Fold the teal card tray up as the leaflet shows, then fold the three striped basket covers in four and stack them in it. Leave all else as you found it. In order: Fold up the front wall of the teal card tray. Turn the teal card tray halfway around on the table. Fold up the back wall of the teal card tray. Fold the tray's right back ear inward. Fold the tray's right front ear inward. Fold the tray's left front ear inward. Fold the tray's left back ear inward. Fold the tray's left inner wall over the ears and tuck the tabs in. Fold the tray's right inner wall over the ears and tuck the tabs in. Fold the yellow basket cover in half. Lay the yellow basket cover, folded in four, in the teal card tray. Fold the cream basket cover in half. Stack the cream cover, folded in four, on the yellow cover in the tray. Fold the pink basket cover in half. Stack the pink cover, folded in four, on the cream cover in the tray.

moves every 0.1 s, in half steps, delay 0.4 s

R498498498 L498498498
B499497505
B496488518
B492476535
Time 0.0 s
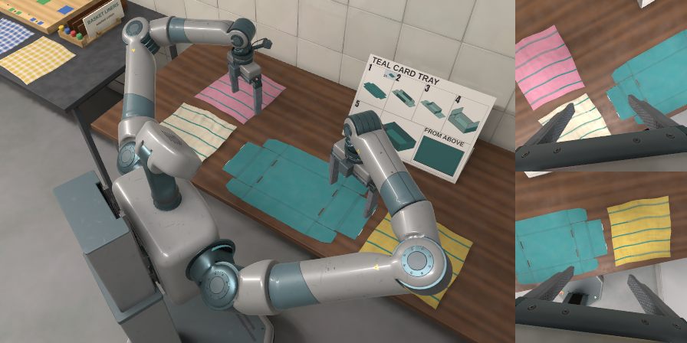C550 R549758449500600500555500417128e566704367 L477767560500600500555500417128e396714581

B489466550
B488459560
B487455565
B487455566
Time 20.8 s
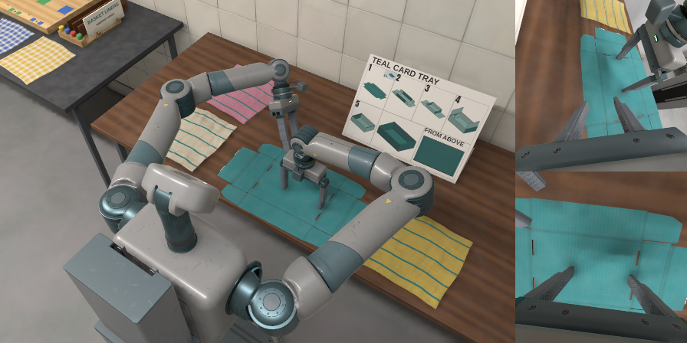C550 R521809489500600500580500440128e579727429 L515795530516580442449456426060e424744541

R487506481
R484506477
R482506474
R482506474
R482506474500502500500
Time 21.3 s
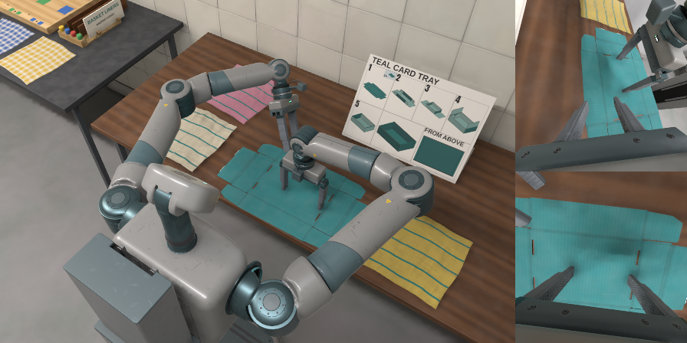C550 R521809488500600500580500439128e579727429 L515795530516580442449456426060e424744541

R482506474e500500500
R482506474e500500500
R482506474e500500500
R484506477498502502500e500500500
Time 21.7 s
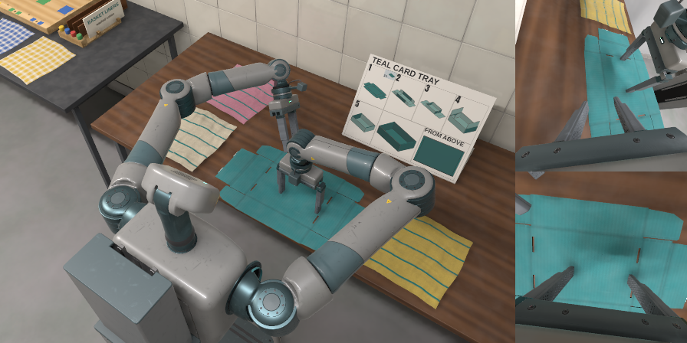C550 R518809485500600500579500439128e580726428 L515795530516580442449456426060e424744541

R487506481e500504502
hold
hold
hold
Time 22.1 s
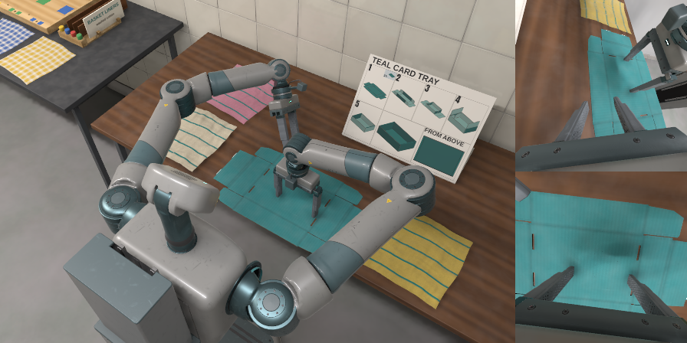C550 R516809481501600501579500438128e580725428 L515795530516580442449456426060e424744541

hold
hold
R500506498
R502506500 B498500500
R503506505 B496500500
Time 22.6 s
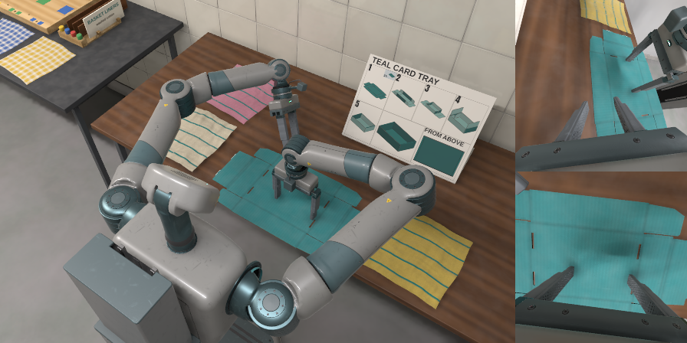C550 R515809480500600500578500438128e579724428 L515795530516580442449456426060e424744541

R505506507 B495500500
R507506507 B494500500
R508506510 B492500500
R510506512 B491500500
R512506514 B490500500
R515506519 B489500500
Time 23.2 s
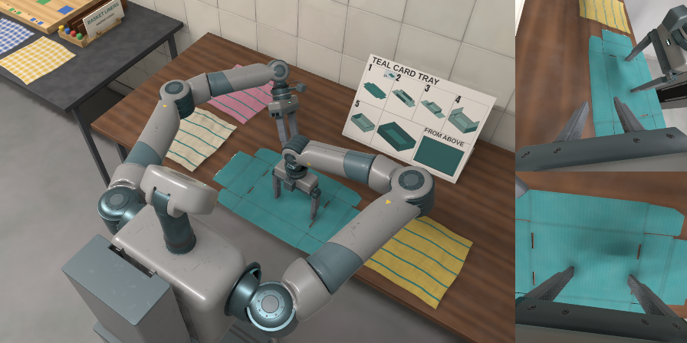C550 R514809480500600500578500438128e579725427 L515795529516580442449456426060e423744540

R516506521 B487500500
R518506522 B487500500
R518506524 B486500500
R520506526 B485500500
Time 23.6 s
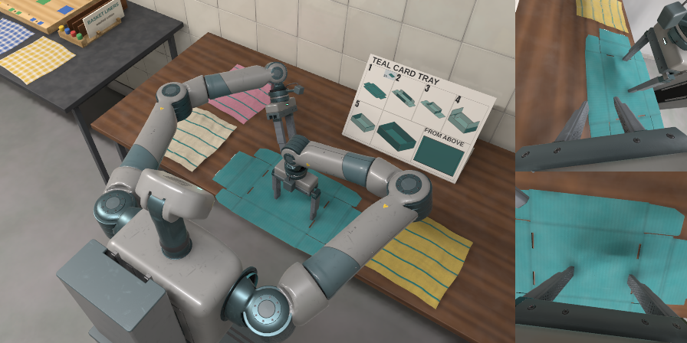C550 R514809479500600500578500438128e577725424 L512795526516580442449456426060e421744537

R521506528 B484500500
R521506528 B484500500
R523506529 B484500500
R523506531 B484500500
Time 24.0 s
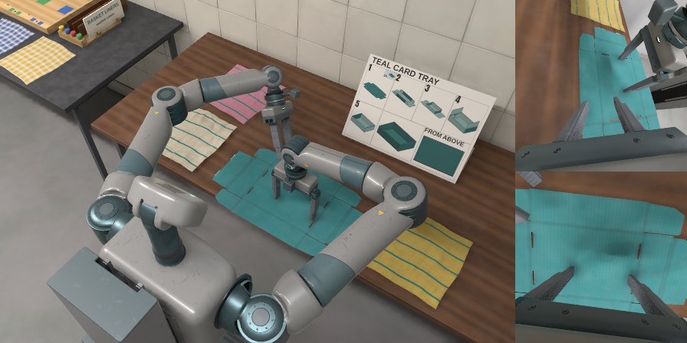C550 R514809479500600500578500438128e573726420 L509795522516580442449456426060e418744533

R525506531 B483500500
R525506531 B483500500
R525506531e492506513 B483500500
R523506531 B483500500
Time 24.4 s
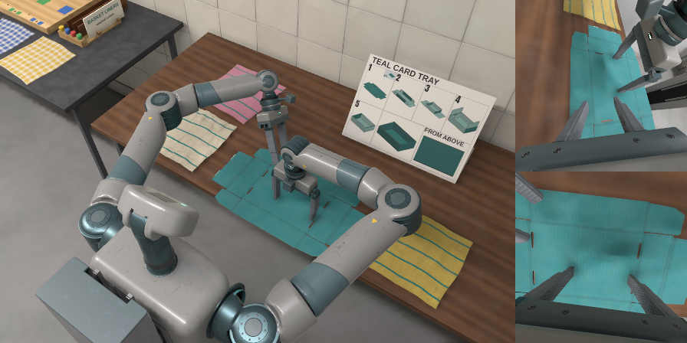C550 R514809479500600500578500438128e569727415 L505795516516580442449456426060e414744527

R523506531 B484500500
R523506529 B484500500
R523506529 B485500500
R521506528 B485500500
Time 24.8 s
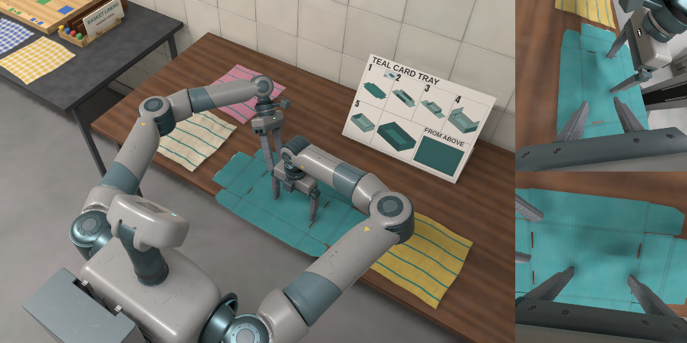C550 R514809479500600500578500438128e563728411 L501795510516580442449456426060e409744521

R522506526 B486500500
R520506524 B487500500
R518506522 B488500500
R516506521 B489500500
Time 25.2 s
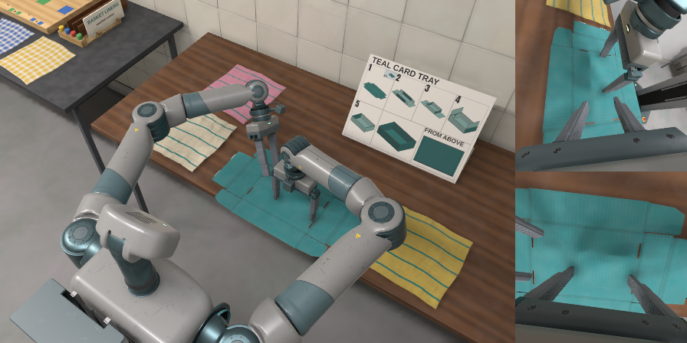C550 R514809479500600500578500438128e558729407 L497795505516580442449456426060e405744516

R515506519 B491500500
R513506517 B492500500
R512506514 B493500500
R510506512 B494500500
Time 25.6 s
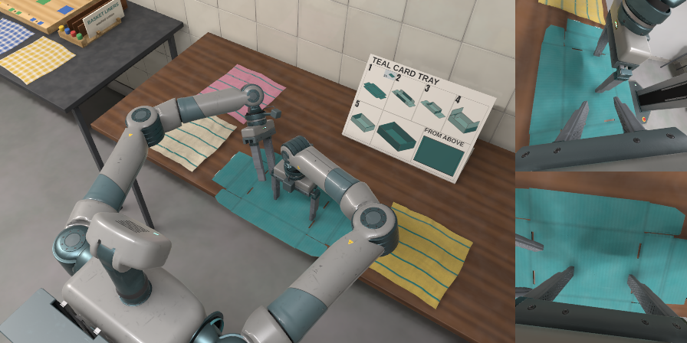C550 R514809479500600500578500438128e553730404 L493795500516580442449456426060e402744511

R509506508 B496500500
R507506505 B497500500
hold
R504506503
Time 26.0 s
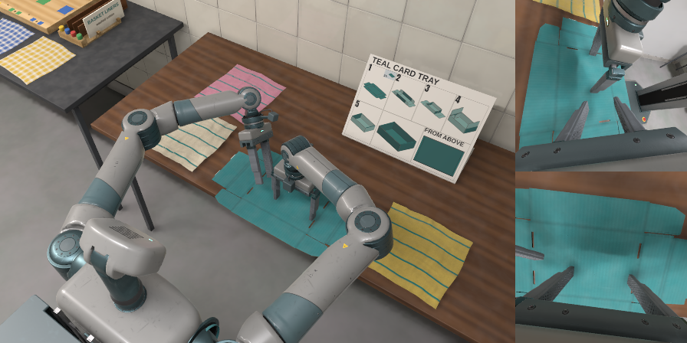C550 R514809479500600500578500438128e550731403 L491795497516580442449456426060e400744508

hold
R502506500
hold
hold
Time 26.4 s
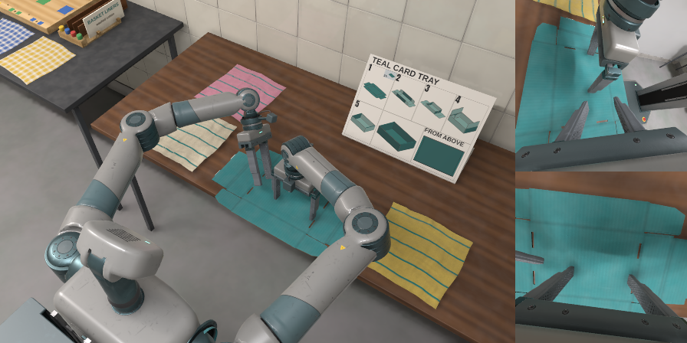C550 R514809479500600500578500438128e549731402 L490795496516580442449456426060e399744507

R500500498 L489500492509500498500
R500502498 L479500484520502493500
L468500478526502491500
L464498473530502489500
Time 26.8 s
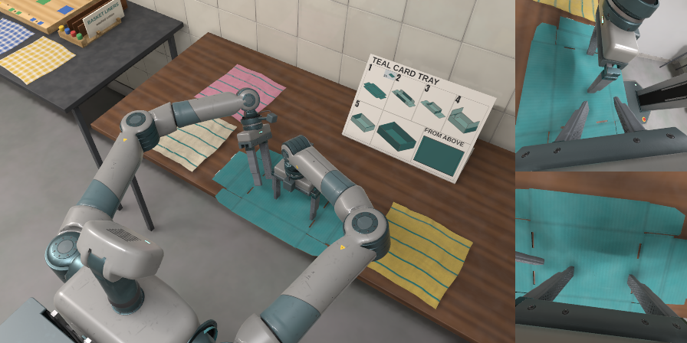C550 R514809480500600500578500438128e549731402 L490795496516580442449456426060e399744507

L464500473532502490500
L464500473535502488500
L466500473537504489500e440470503
L467500471537504487500e447466500
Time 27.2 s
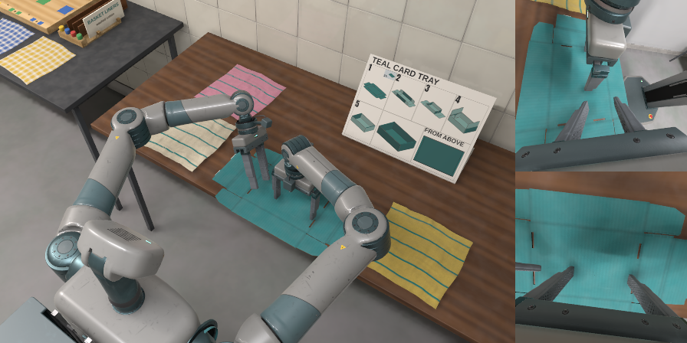C550 R514809480500600500578500438128e549731402 L487795493519585451447467422060e392742508

L469498472539504487500
L469498472539502487500
L471498472541504487500
L475498473539502487500
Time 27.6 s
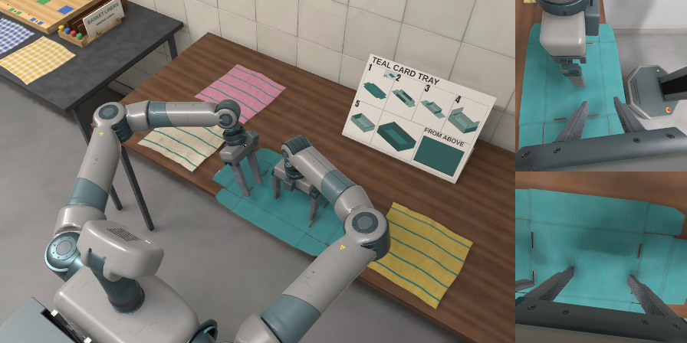C550 R514809480500600500578500438128e549731402 L481796489524592470445488418060e381738509

L478500474539502487500
L480502474537500485500
L481512472537500485500
L485520473535500484500
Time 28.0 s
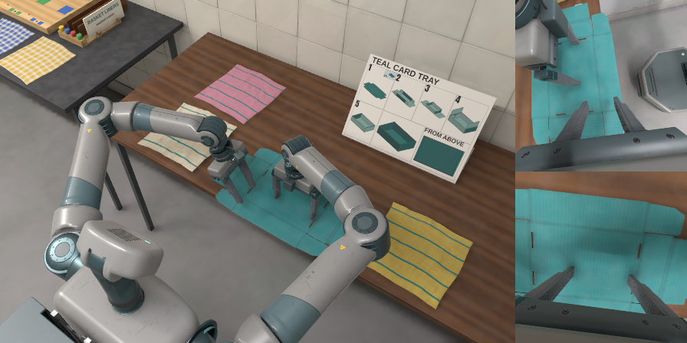C550 R514809480500600500578500438128e549731402 L476796485531595490443509418060e372732509

L490530478532498484500
L495538483529498485500
L498550491520498490500e523538506
L502556498511500494500e517542505
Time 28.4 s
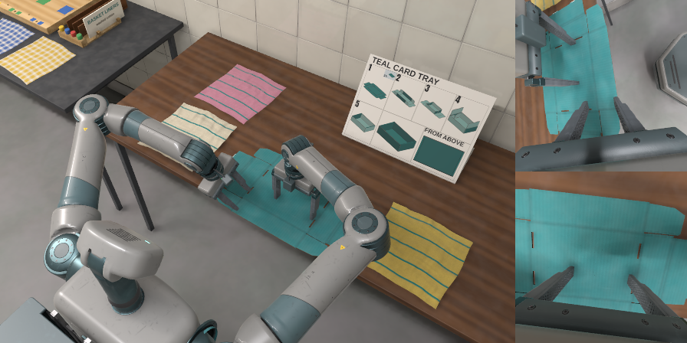C550 R514809480500600500578500438128e549731402 L472797481539591512445533423060e370729508

L509544508
L513524517
L517504517
L516494511
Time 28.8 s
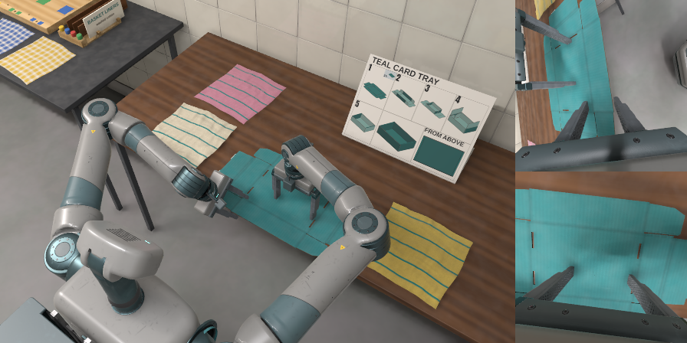C550 R514809480500600500578500438128e549731402 L471804478547584529450552431060e373733509

L511486504
L506482501
L504478501
L502476500
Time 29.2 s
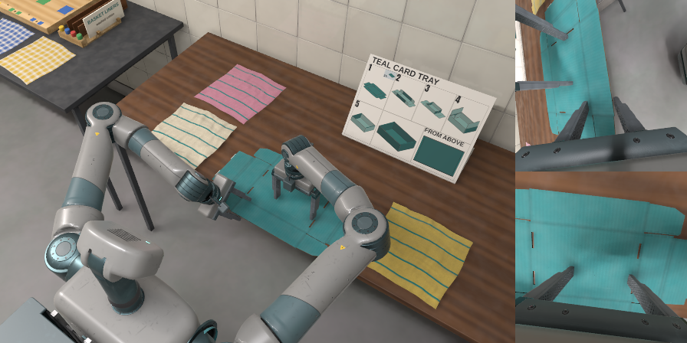C550 R514809480500600500578500438128e549731402 L473809480547583529450553431060e374737510

L504476503
L504474503
L505474505
L507474505
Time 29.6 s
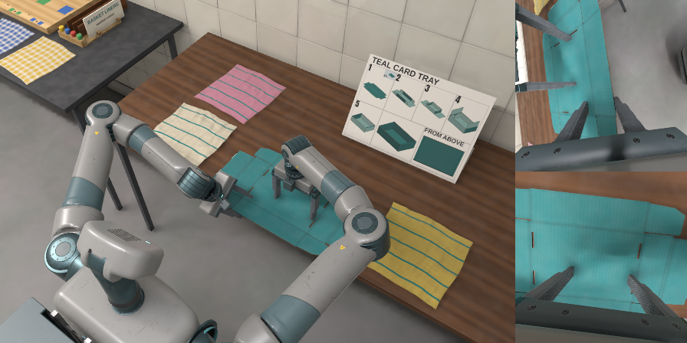C550 R514809480500600500578500438128e549731402 L474806481547583529450552431061e375736509

L507474507
L509474508
L507478505
L506486503
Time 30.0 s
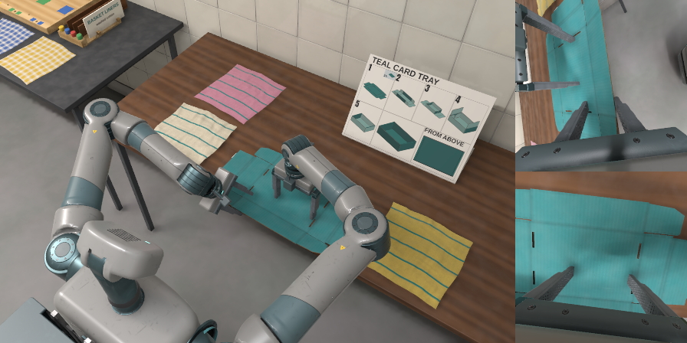C550 R514808480500600500578500437128e549731402 L474803482547583529449552431061e374733509

hold
hold
R499510496
R499514496496498497500 L504492501
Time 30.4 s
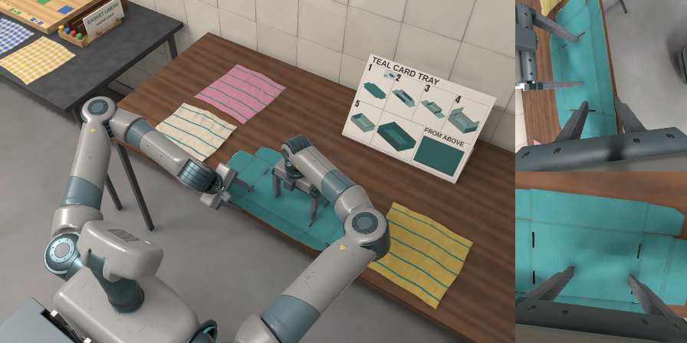C550 R514808480500600500578500437128e549731402 L475800483547583529449552431061e374731509

L510488502
L517482505
L523476506
L529476509
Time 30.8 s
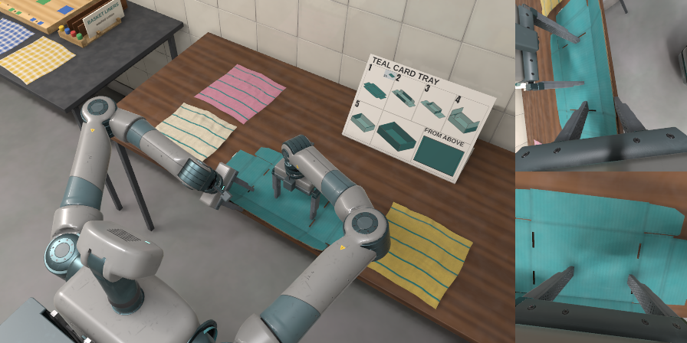C550 R514809480500600500578500437128e549731402 L475800483547583529450552431061e374731509

L528478511
L528482513e515486497
L528484511e517490497
L530486512e519492497
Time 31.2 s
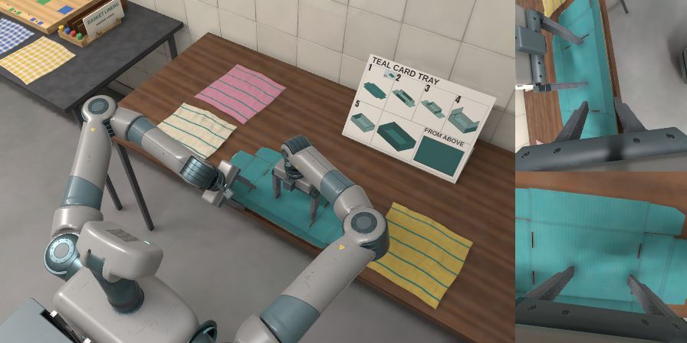C550 R514809480500600500578500437127e549731403 L477797484547584529449552431061e375730509

L530486512
L532488514
L532492516
L529496518
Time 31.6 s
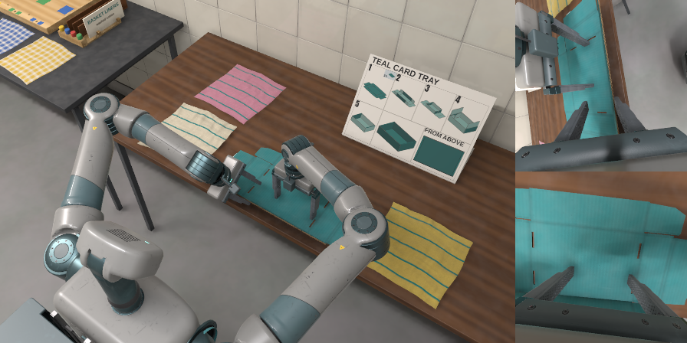C550 R514809480500600500578500437127e549731403 L482795486546584529449552431062e377728508

L525498521
L523502521
L520506522
L521510520
